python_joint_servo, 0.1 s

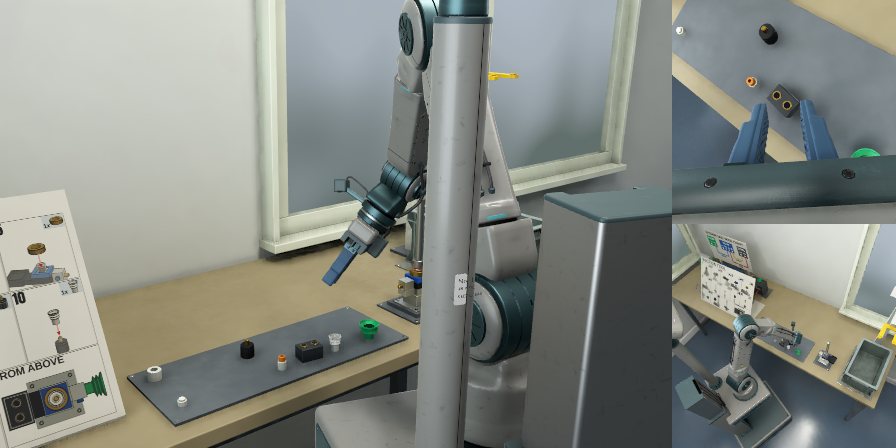R joints -14 19 -22 126 59 52 73, 472 95 149, 10 57 -81, 84 -48 -24, 27. Torso joints 498. Base. Camera -665 463 610, 91 -30 -29, -31 -95 1
arm.servo_j([-0.252, 0.339, -0.384, 2.197, 1.036, 0.908, 1.270])
arm.gripper.move(0.027)
torso.move(0.498)
base.move(0.000, 0.000, 0.000)

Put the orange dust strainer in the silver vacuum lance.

arm.servo_j([-0.244, 0.390, -0.305, 2.312, 1.294, 0.874, 0.826])
